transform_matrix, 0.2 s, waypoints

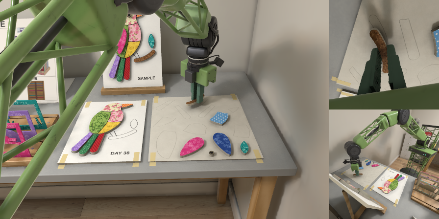R 1106 -35 14, 0 0 -100, -46 -89 0, 13. Camera 358 -220 503, 77 31 -56, 35 -94 -4
matrix: 0.888 -0.459 -0.001 1.106 -0.459 -0.888 0.002 -0.035 -0.002 -0.002 -1.000 0.014; gripper: 0.013

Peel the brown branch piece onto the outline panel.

matrix: 0.899 -0.438 -0.002 1.076 -0.438 -0.899 0.004 -0.013 -0.003 -0.003 -1.000 0.026; gripper: 0.008
